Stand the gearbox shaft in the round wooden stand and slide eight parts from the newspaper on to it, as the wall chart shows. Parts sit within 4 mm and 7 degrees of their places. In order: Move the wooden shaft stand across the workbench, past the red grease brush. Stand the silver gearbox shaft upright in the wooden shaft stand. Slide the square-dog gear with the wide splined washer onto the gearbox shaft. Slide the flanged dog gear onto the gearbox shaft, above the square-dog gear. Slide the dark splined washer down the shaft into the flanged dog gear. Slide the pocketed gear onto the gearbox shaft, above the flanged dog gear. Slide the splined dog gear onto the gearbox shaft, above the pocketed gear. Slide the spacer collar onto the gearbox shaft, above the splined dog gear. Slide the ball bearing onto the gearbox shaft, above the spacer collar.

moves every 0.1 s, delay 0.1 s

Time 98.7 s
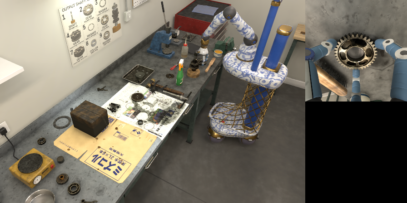C541 R615806743500600500495500600081t500451647i541524646m458524646e643676706

Rt500511499i488493498m513492498
Rt500516498i482490496m519489497
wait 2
R500486500
R500472500i483490497
R498461496500498501500
R496456491500496500500
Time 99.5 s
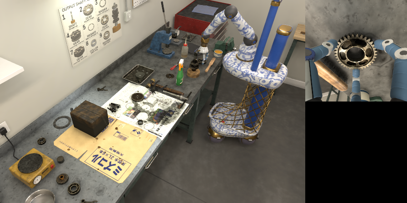C541 R615800744500600500495500600081t500451647i541524646m458524646e646673704

R492455484500494500500
R489455478501492500500e529485485
R487456475501490500500
R486457473500489499500
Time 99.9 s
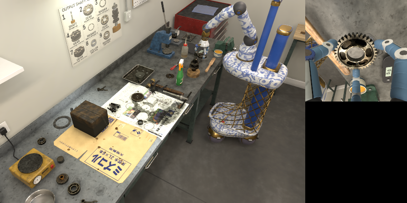C541 R611782737499600500487500599081t500451647i541524646m458524646e659665699

R486458473500489499500
R485457473500489500500
R485457473500489500500
R486457473499489500500
